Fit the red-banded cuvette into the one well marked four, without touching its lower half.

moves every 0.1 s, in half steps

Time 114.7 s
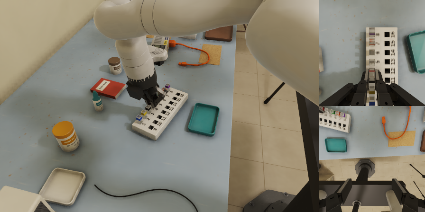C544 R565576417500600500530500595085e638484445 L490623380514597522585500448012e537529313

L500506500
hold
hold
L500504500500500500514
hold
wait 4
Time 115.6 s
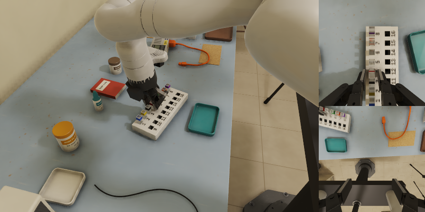C544 R565576417500600500530500595085e638484445 L490624380514597522585500448026e537529313

L500490500
L500474500
L497452499
L495434493
L494428490
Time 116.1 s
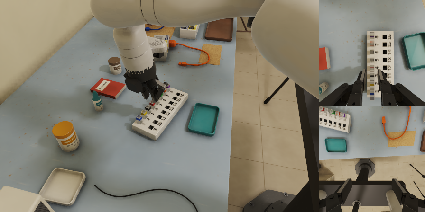C544 R565576417500600500530500595085e638484445 L489614380513597522585500448026e539526312

L492434486
L494452490
L494466491
L499482496
hold
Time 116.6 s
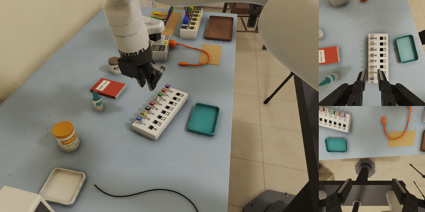C544 R565576417500600500530500595085e638484445 L488601377513597522585500448026e539525311

hold
L500502500
hold
hold
hold
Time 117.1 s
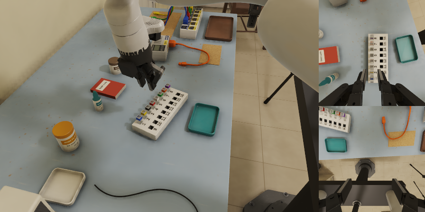C544 R565576417500600500530500595085e638484445 L488601377514597522585500448026e539525311

hold
hold
hold
hold
hold
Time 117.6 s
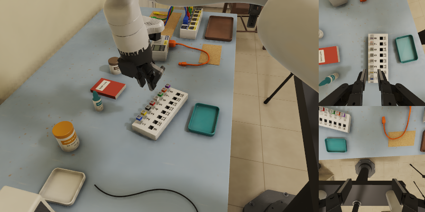C544 R565576417500600500530500595085e638484445 L488601377514597522585500448026e539525311

done
